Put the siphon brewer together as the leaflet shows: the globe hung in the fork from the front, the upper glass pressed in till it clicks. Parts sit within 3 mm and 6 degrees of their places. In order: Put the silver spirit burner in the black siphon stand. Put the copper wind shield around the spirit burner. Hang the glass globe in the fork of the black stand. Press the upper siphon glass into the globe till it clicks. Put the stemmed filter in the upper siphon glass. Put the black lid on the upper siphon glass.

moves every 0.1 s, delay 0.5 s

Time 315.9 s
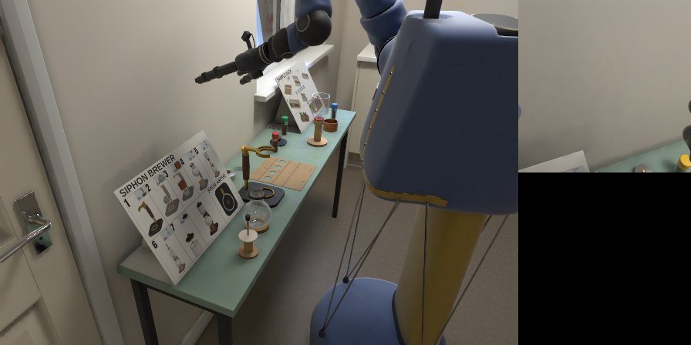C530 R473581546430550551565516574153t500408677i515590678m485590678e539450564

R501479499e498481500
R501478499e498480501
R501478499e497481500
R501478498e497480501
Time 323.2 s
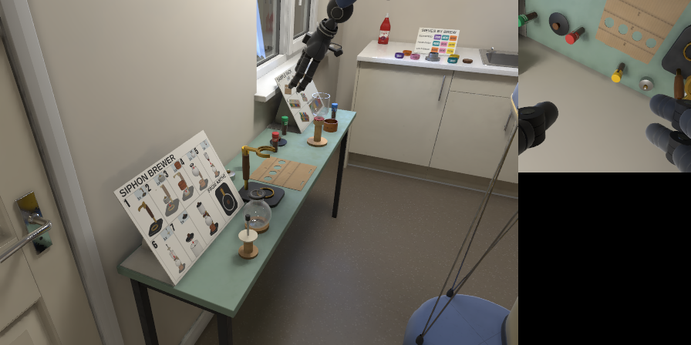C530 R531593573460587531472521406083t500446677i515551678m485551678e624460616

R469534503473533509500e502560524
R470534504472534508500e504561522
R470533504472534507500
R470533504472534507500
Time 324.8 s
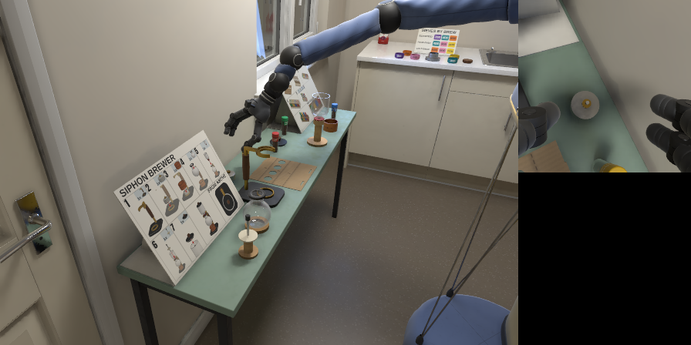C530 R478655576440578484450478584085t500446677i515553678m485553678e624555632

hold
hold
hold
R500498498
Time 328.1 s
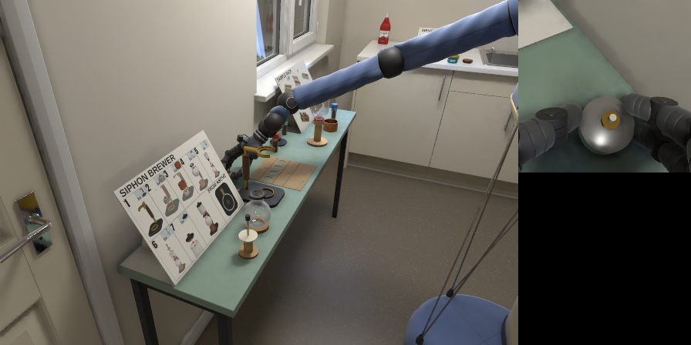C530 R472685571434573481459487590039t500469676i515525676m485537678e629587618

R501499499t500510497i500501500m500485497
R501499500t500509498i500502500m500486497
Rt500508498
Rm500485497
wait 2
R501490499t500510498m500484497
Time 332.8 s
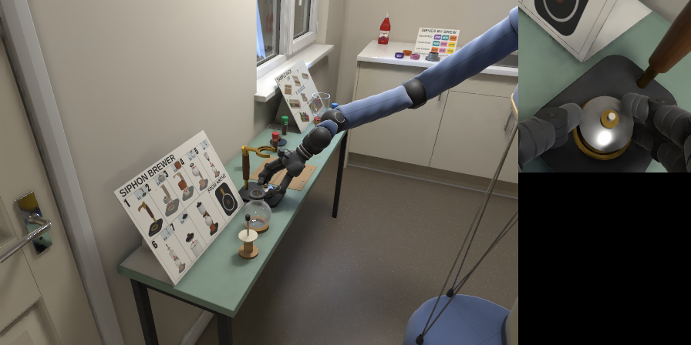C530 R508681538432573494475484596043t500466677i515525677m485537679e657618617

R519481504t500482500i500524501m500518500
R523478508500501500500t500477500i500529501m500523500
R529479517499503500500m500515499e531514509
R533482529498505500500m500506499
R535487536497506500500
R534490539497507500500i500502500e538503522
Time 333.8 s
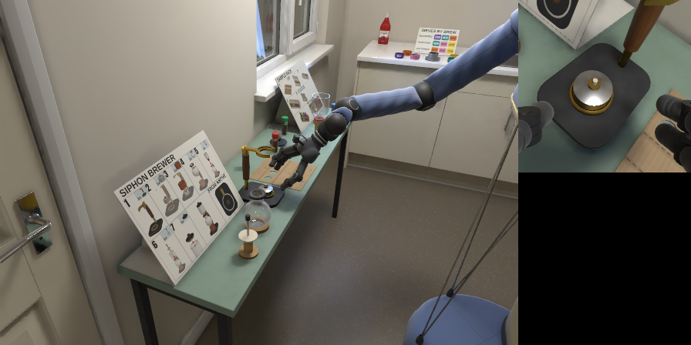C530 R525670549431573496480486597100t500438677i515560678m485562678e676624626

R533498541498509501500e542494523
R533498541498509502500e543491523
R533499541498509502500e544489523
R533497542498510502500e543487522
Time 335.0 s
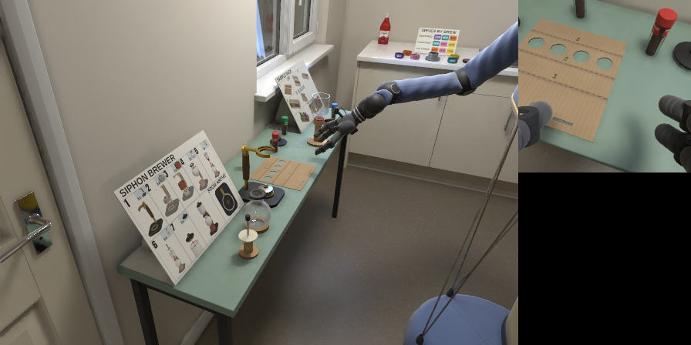C530 R567666604429569516519497598101t500438677i515561678m485561678e729613654

R527495544501510503500e529476512
R526494545501509503500e527476511
R525493545502509503500e525476510
R523492546502509502500e522476510
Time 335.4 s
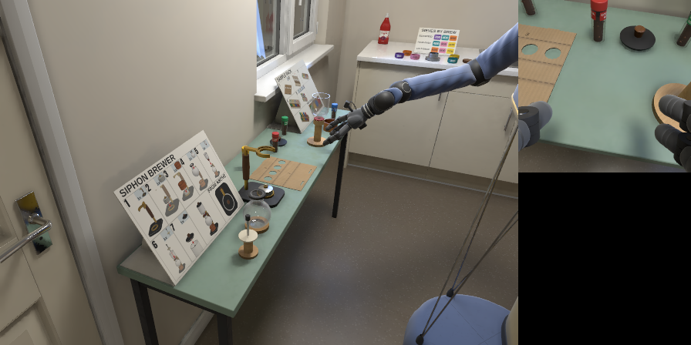C530 R580666623429566525533500594101t500438677i515561678m485561678e745604661

R521492547502509502500e519476509
R519493548502508502500e518479507
R516494549502507502500e520492499
R514497549502507501500e522509489
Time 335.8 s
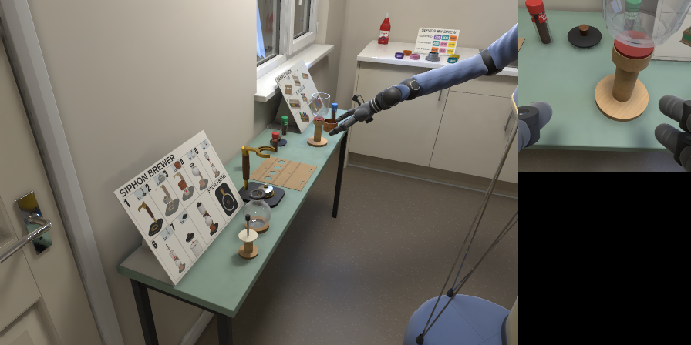C530 R591664643431563535545501589101t500438677i515561678m485561678e756594666

R510502547502507501500e520523481
R506506543501506501500e515532476
R501511530e508535475
R497512516501502501500e502531478
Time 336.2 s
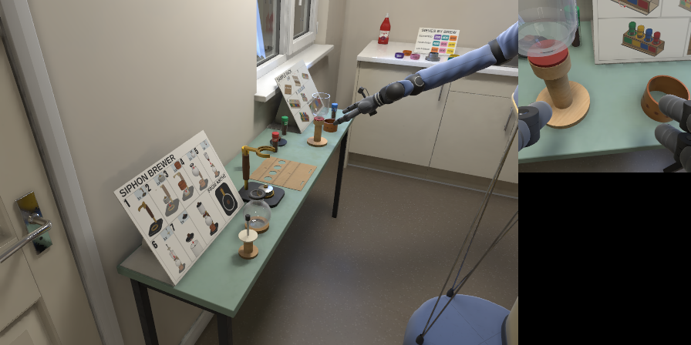C530 R600661665434561544556501583101t500438677i515561678m485561678e765586668

R497508506e499520486
hold
hold
hold
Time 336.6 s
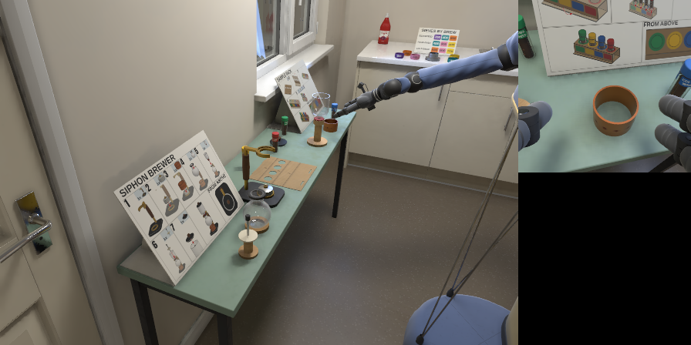C530 R603663685437559550562501578101t500438677i515561678m485561678e771597660

hold
hold
R500498498
hold
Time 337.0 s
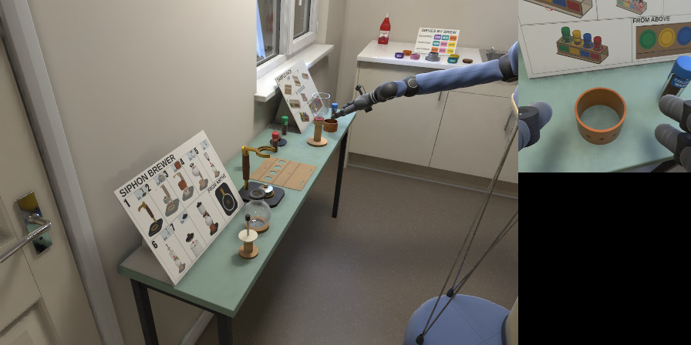C530 R602667688437559551563500578101t500438677i515561678m485561678e771602656

R500498498
hold
hold
hold
R496505501t500505500i500495500m500495500e497513490
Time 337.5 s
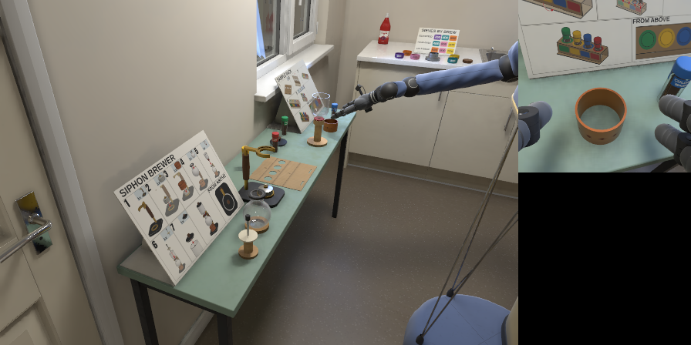C530 R602667687437558551563500577101t500438677i515561678m485561678e771602656

R493513504e494526481
R490519506i500495500m500495500e490525483
R489522507i500495500m500495500
R488522508500500500500i500495500m500495500
R490523507t500502500i500495500m500495500
R491518506t500503500i500495500m500495500
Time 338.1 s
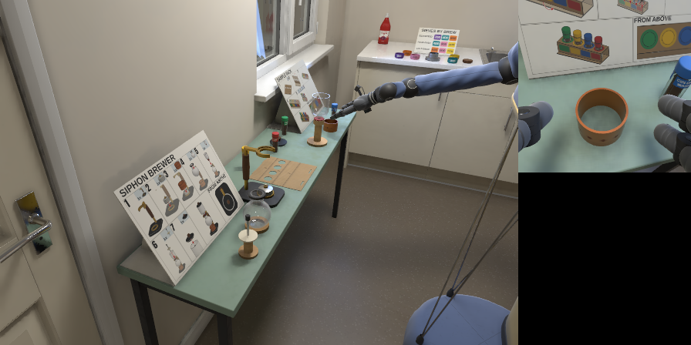C530 R600670688437559551563500578094t500441677i515558678m485558678e770608652

R494514504t500503500i500495500m500495500e490506498
R497506501t500504500i500495500m500495500
Rt500504500i500495500m500495500
R500498499t500505500i500495500m500495500
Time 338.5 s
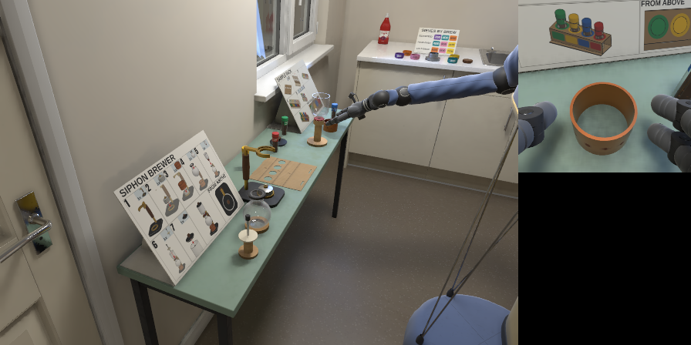C530 R595680692437559551563501578087t500443677i515552678m485553678e764615648

Rt500505500i500495500m500495500
Rt500505500i500495500m500495500
Rt500505500i500495500m500495500
Rt500501500i500499500m500499500
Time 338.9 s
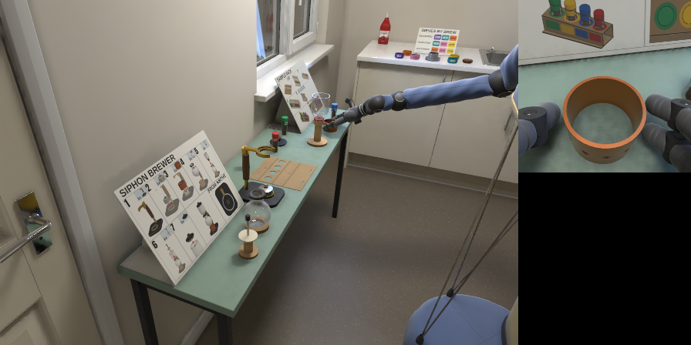C530 R594684693437559551563500578077t500447677i515546678m485547678e761616647

Rt500509499i500493499m500494499
Rt500519496i500486497m500487497
Rt500527494i500480496m500481496
Rt500525494
Rt500526494i500479496m500479496
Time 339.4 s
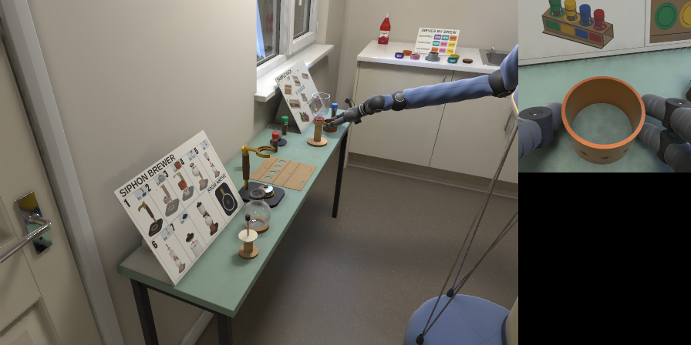C530 R593684694437559551563500578065t500454676i515541678m485541678e761616647

hold
hold
R501498499
hold
R501498499
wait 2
R501488499
R501478497
R501473490500499500500
R501473480500498500500e506492506
R502476466500497499500e508493504
R503481453499496499500e509497500
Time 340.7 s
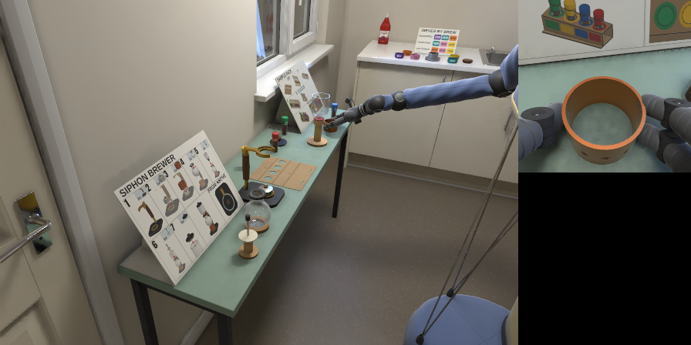C530 R594684694437559551563500578064t500454676i515541678m485541678e762616648

R502487447499495500500e508501496
R500491446500494500500e505503495
R497494446499493499500e502505494
R495496446499492499500e499508493
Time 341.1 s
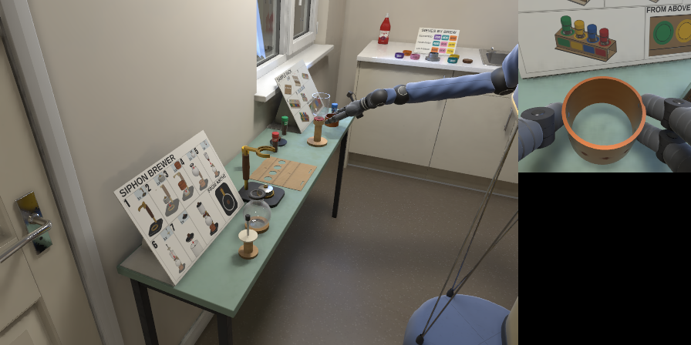C530 R594673688436559550562500579064t500454676i515541678m485541678e765613650

R491497447499492500500e495510492
R486498447499491500500e490512492
R480497449499491500500e484513492
R476498451499491500500e479515491
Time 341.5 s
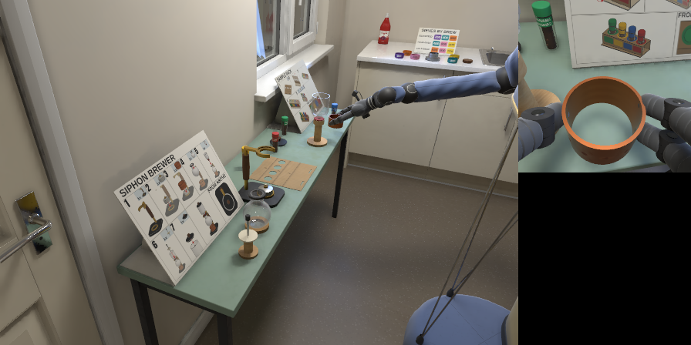C530 R595668665433560544555500583064t500454676i515541678m485541678e767614648

R472496455499491500500e475516490
R470495456499491500500e472517489
R468494457499491500500e469516489
R466494458500491500500e467515489
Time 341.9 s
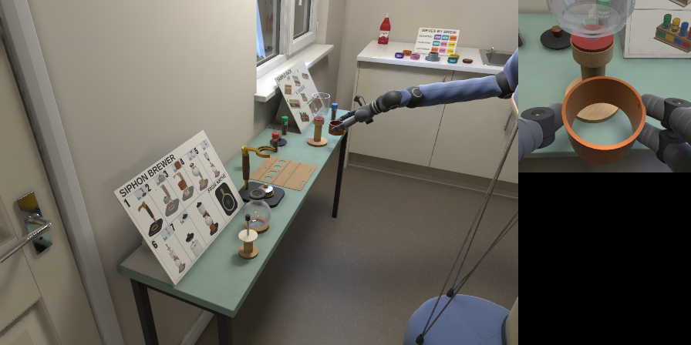C530 R590668643429561535545501589064t500454676i515541678m485541678e762620644

R466495458500492500500e466514488
R466495458499492501500e466513488
R467495458499491501500e466512487
R467495458500491501500e465511486
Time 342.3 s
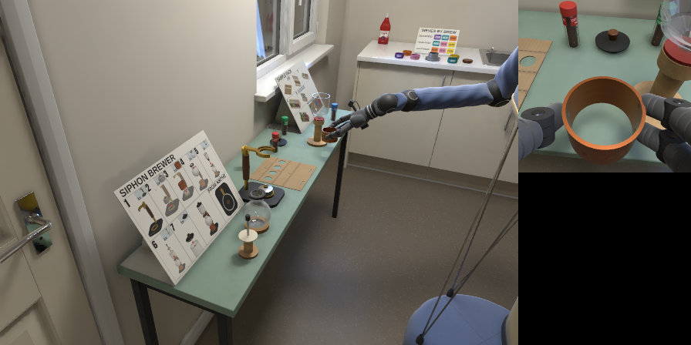C530 R577667623425562525533502594064t500454676i515541678m485541678e750627638

R467495457500492501500e465510486
R467495457500492501500e464509485
R467493457500492501500e463508484
R467492458500492501500e463506484
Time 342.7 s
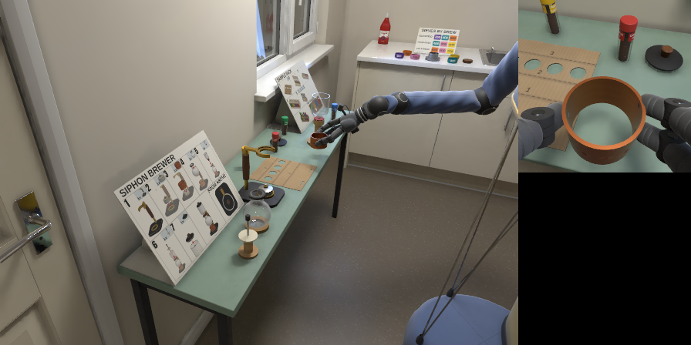C530 R562665605423561516522503598064t500454676i515541678m485541678e735634633

R468493457500492501500e463505483
R467493458500493501500e462504482
R467495457500493500500e461503481
R467498457500492500500e462502481
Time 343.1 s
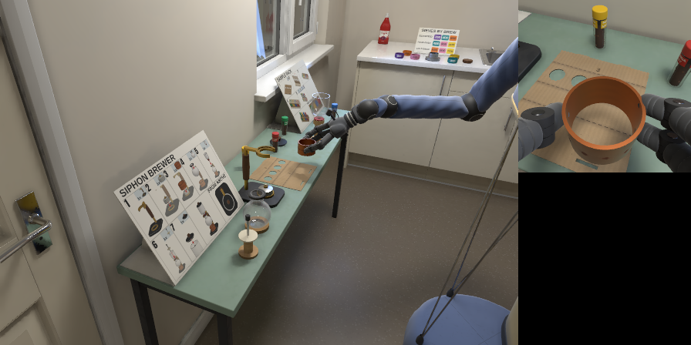C530 R548664587421560506510503599064t500454676i515541678m485541678e719638626

R467502458500492501500e464501480
R468506459501493501500e465500480
R470509461501493500500e466499480
R472511463501493500500e469498481
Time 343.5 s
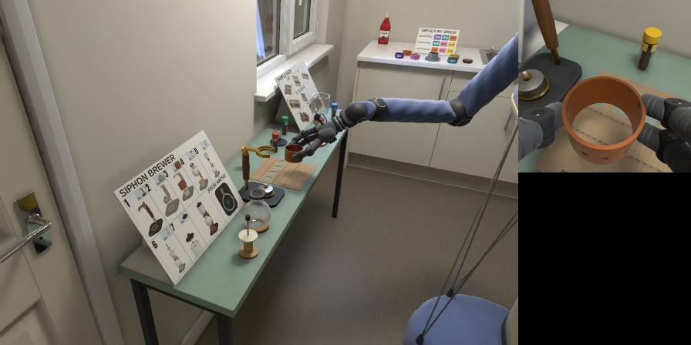C530 R533661569420560498499502600064t500454676i515541678m485541678e702640618

R478510472501495501500e476498485
R486507481501497501500e485498490
R494502490
R499499497500499500500
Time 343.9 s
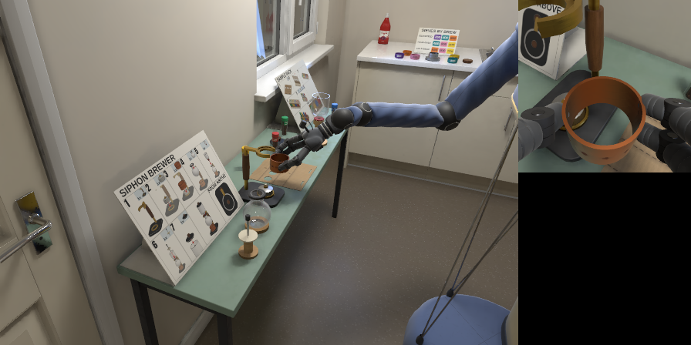C530 R519664551420559490488501599064t500454676i515541678m485541678e687640609

hold
hold
hold
hold
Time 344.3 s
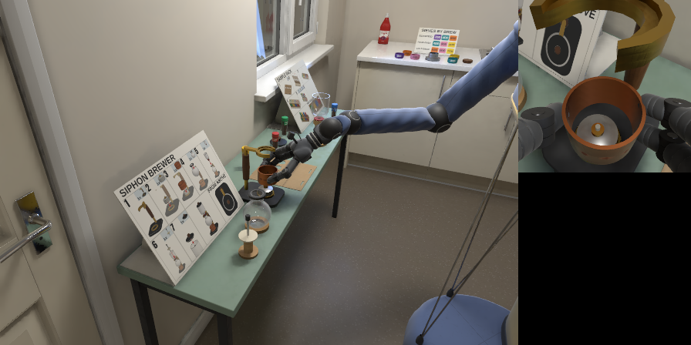C530 R510668540421559485482500598064t500454676i515541678m485541678e679639604

R501500498
hold
R500499499
hold
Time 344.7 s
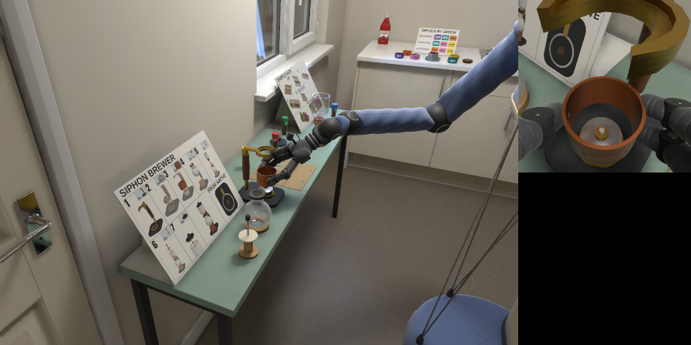C530 R510668540421559485481500598064t500454676i515541678m485541678e679639604

hold
hold
R499505499
R498512498
R499517498
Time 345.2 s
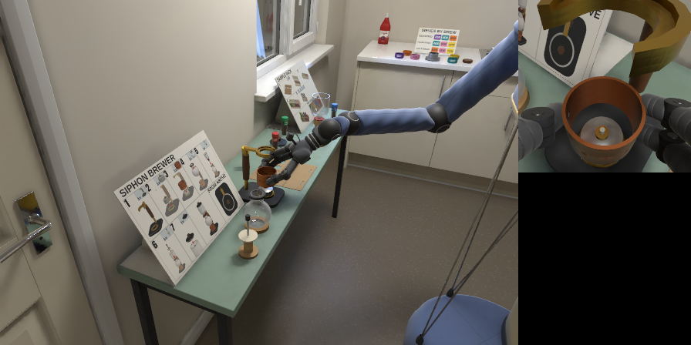C530 R510668540421559485481500598064t500454676i515541678m485541678e679639604

R500518499e500501498
R500517499e500501499
R500514500e500501499
R501511499e500501498
R501508498e500501498
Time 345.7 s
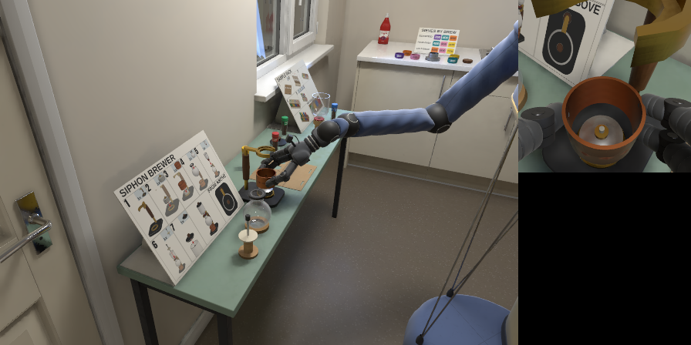C530 R509672540421559485481500598064t500454676i515541678m485541678e679640602

R501505499e499500499
hold
hold
hold
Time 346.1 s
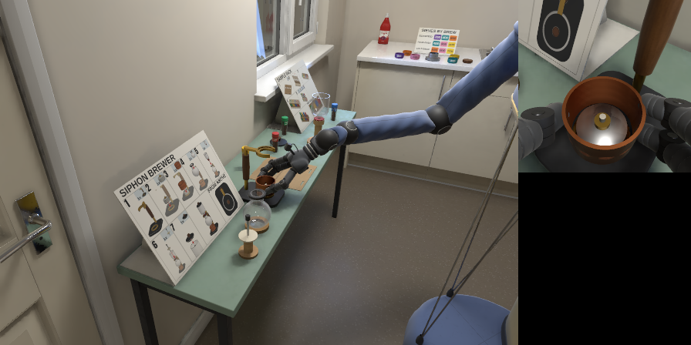C530 R509679540421559485481500598064t500454676i515541678m485541678e680640602

Rt500513498i500489498m500490498
R500499499t500501500i500499500m500499500
Rt500499500i500501500m500501500
Rt500498500i500503500m500503500
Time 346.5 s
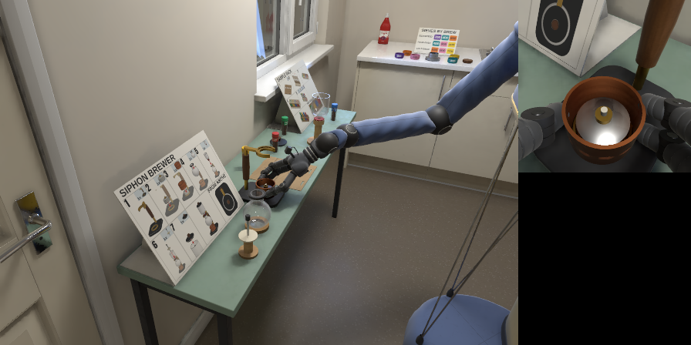C530 R509681540421559485481500598068t500452676i515542678m485542678e680640602

Rt500497500i500504500m500504500
R502499499t500493500i500510500m500510500
R509496501t500485500i500517500m500517500
R518492502t500479500i500522500m500522500
R524489501t500482500i500520500m500520500
R526487498499500500500e519503510
R525480486499499501500e515503506
R522473472498498502500e511504499
R515469460498498502500e501504491
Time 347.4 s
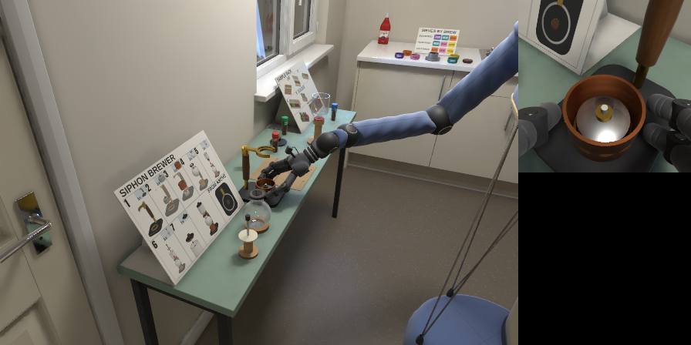C530 R512680541421559485481500598093t500441677i515556678m485556678e683641603

R507470454499498502500e492504486
R499473450500497503500e484503482
R493477449501496503500e479501479
R487484451501496503500e475499477
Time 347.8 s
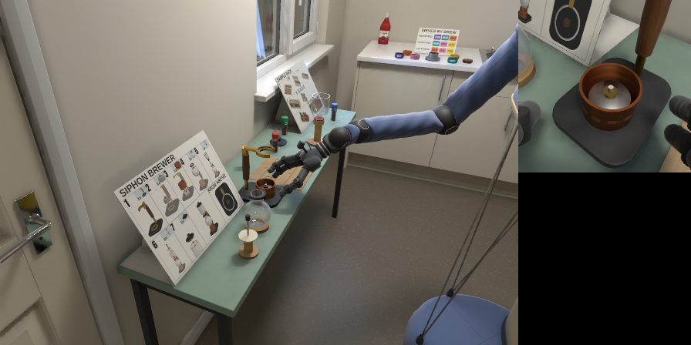C530 R522673537420558483480501598123t500427677i515572678m485572678e691643606

R483494456500497502500e474499477
R483503469500498501500e480499481
R486507482e486498487
R493505493
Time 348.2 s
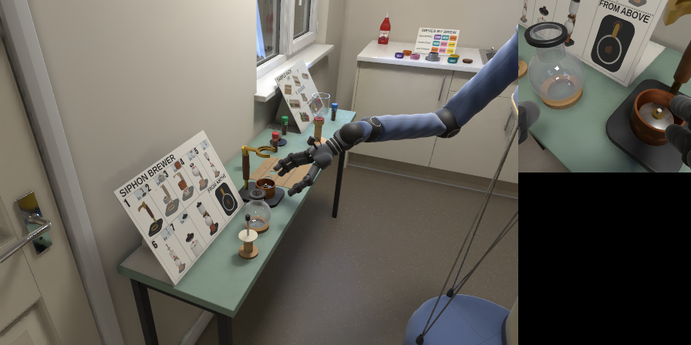C530 R524661518419555479477502597123t500426677i515572678m485572678e685644598

R499502498
hold
hold
R494507497t500505500i500497500m500496500
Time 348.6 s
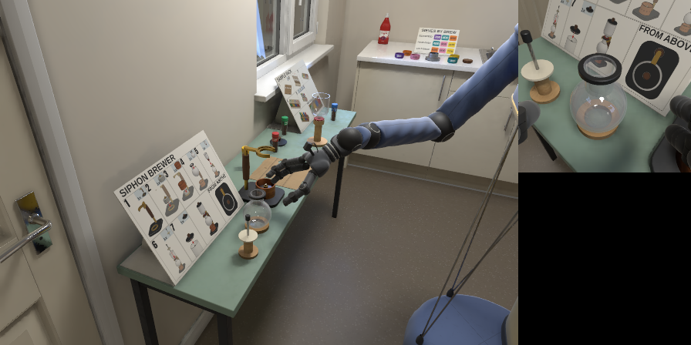C530 R517660502419553477473501596123t500426677i515572678m485572678e676643590

R487516495t500506500i500496500m500495500
R483521493i500496500m500495500
R482522493i500496500m500495500e488498490
R482522494500500501500t500501500i500496500m500495500e487497490
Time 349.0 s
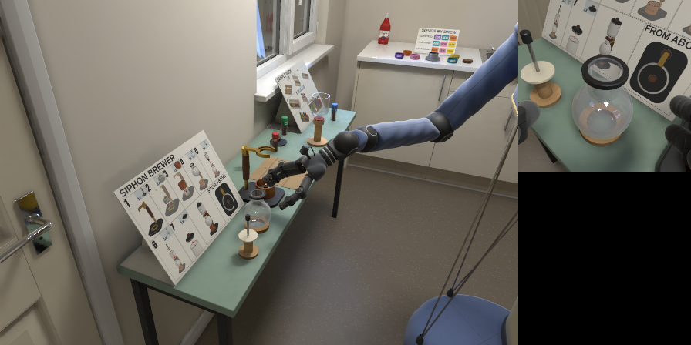C530 R516661501419553477473501596123t500426677i515572678m485572678e676643590

R482521494t500502500i500496500m500495500e487497489
R484518495t500503500i500496500m500494500e488497489
R488515496500500500500t500503500i500495500m500494500e490497490
R494508496t500503500i500495500m500494500
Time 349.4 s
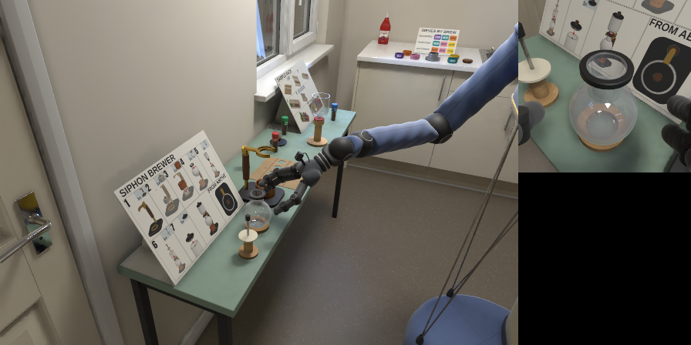C530 R510668499419553477473501596114t500432677i515568678m485567678e672643585

Rt500504500i500495500m500494500
Rt500504500i500495500m500495500
Rt500504500i500495500m500495500
Rt500504500i500495500m500495500
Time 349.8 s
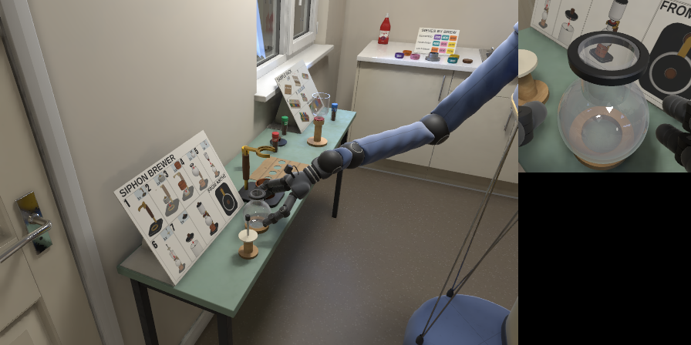C530 R503677497418553476473501596106t500434677i515563678m485560678e667642581

Rt500504500i500495500m500499500
Rt500504500i500495500
Rt500504500i500495500m500501500
Rt500504500i500495500
